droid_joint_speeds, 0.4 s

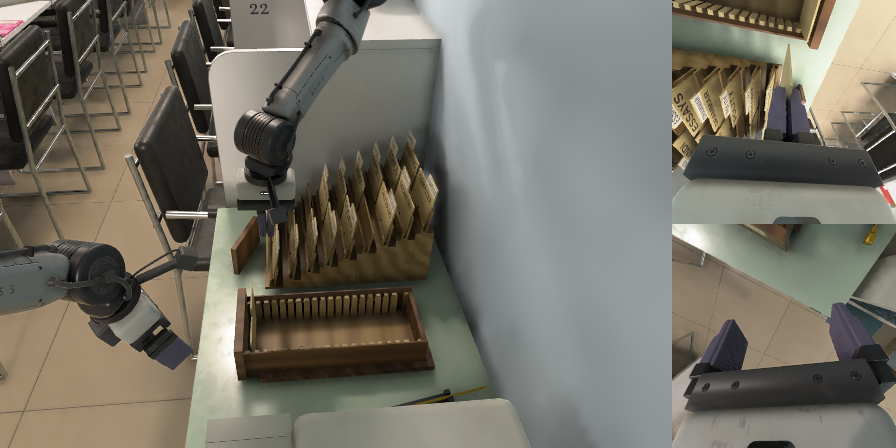R joints 56 17 -126 100 30 -39 30, 275 11 197, 2 39 -92, 100 -5 0, 94. L joints 27 59 -94 119 30 -60 38, 199 267 213, -3 -4 -100, -63 -78 5, 3. Torso joints 682. Base. Camera 800 -163 780, -56 56 -61, 70 71 1

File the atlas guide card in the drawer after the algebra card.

[-0.01, 0.00, 0.00, -0.01, 0.00, 0.00, 0.00, 0.00, 0.19, -0.54, 0.07, -0.32, 0.16, -0.30, 0.02, 1.00, 0.002, 0.000, 0.000, 0.000]
